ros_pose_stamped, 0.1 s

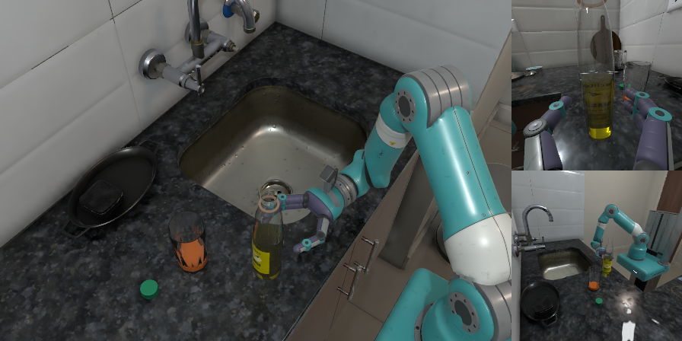R 390 34 961, 26 97 0, 97 -26 -1, 70, tips 0 -42 123, 10 43 124, -10 43 124. Camera 157 436 1685, 38 -52 -77, -81 -59 -1
pose: {position: {x: 0.3904, y: 0.0345, z: 0.9614}, orientation: {x: -0.563, y: -0.427, z: -0.559, w: 0.434}}
gripper: {position: 0.0698}
thumb: {thumb_x: 0.0000, thumb_y: -0.0416, thumb_z: 0.1229}
index: {index_x: 0.0097, index_y: 0.0426, index_z: 0.1237}
middle: {middle_x: -0.0097, middle_y: 0.0426, middle_z: 0.1237}

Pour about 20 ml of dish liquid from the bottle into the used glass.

pose: {position: {x: 0.3953, y: 0.0524, z: 0.9607}, orientation: {x: -0.563, y: -0.427, z: -0.560, w: 0.433}}
gripper: {position: 0.0680}
thumb: {thumb_x: 0.0000, thumb_y: -0.0417, thumb_z: 0.1218}
index: {index_x: 0.0097, index_y: 0.0392, index_z: 0.1237}
middle: {middle_x: -0.0097, middle_y: 0.0392, middle_z: 0.1237}
